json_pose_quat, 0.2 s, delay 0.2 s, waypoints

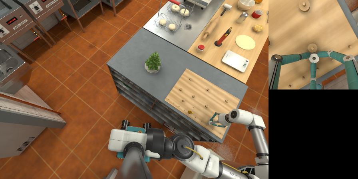R 230 -592 20, -1 0 -100, -100 7 1, 21, tips 0 -15 199, 16 9 200, -15 8 199. Base. Camera 39 -5 1024, 36 6 -93, 14 -99 -1
{"arm": {"position": [0.230, -0.592, 0.020], "rotation": [0.003, 0.683, -0.730, -0.001], "gripper": 0.021, "thumb": [0.000, -0.015, 0.199], "index": [0.016, 0.009, 0.200], "middle": [-0.015, 0.008, 0.199]}, "base": [0.000, 0.000, 0.000]}

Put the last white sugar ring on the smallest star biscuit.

{"arm": {"position": [0.257, -0.568, 0.070], "rotation": [-0.001, 0.681, -0.732, 0.000], "gripper": 0.007, "thumb": [0.000, -0.011, 0.198], "index": [0.009, 0.005, 0.197], "middle": [-0.008, 0.004, 0.197]}, "base": [0.000, 0.000, 0.001]}
